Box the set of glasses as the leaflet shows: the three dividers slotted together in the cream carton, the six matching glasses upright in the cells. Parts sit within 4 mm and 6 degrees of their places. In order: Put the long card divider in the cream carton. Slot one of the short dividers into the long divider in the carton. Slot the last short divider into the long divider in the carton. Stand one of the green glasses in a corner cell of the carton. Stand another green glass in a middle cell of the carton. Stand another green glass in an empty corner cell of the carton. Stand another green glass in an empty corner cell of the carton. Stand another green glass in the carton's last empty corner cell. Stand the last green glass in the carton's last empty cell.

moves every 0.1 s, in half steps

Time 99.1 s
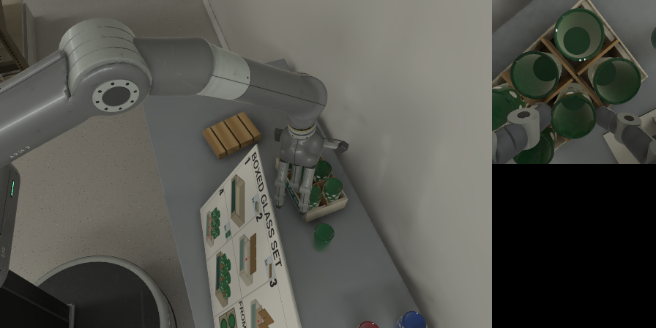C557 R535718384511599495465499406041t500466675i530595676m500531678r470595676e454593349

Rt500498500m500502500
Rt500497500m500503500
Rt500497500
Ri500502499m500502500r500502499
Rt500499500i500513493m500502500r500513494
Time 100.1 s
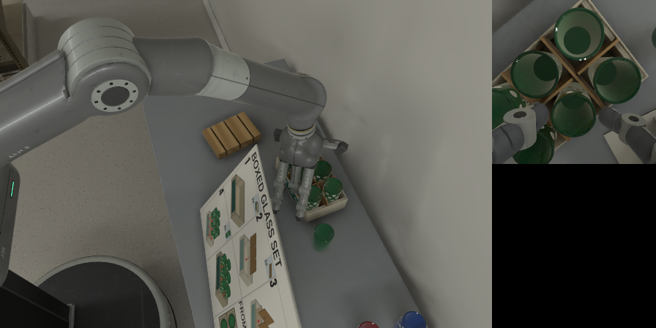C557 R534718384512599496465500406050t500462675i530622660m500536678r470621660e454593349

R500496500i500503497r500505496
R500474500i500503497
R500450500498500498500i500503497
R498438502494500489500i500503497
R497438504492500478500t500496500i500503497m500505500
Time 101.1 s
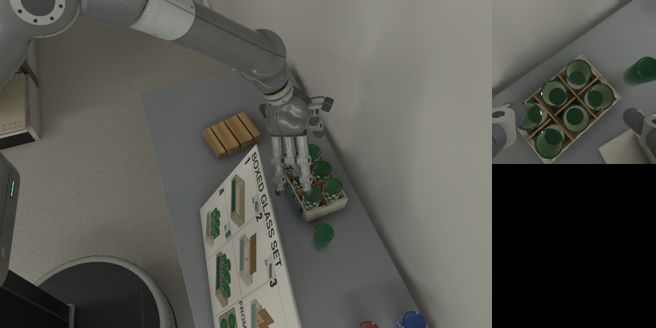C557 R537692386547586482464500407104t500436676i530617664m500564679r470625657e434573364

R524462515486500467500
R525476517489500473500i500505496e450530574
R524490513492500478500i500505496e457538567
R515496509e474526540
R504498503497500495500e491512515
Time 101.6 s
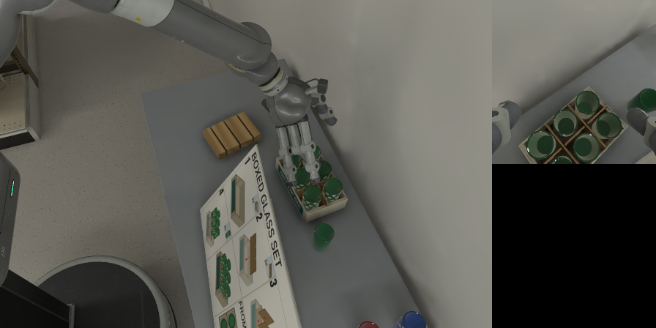C557 R543687389562575476465500406109t500433676i530624658m500566678r470625657e423578380

hold
hold
hold
hold
hold
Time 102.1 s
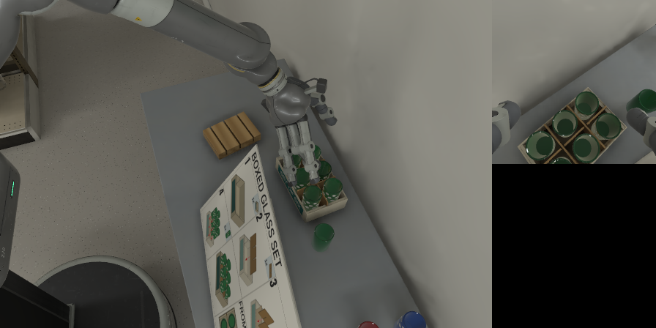C557 R542687389562574476465499407109t500433676i530625657m500566678r470625657e423578380

hold
hold
hold
hold
hold
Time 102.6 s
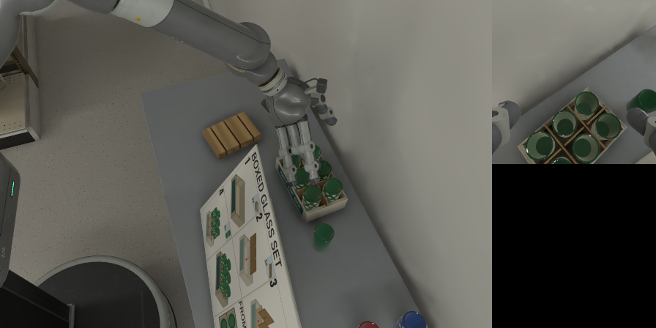C557 R542687389562574476465499407109t500433676i530625657m500566678r470625657e423578380

done
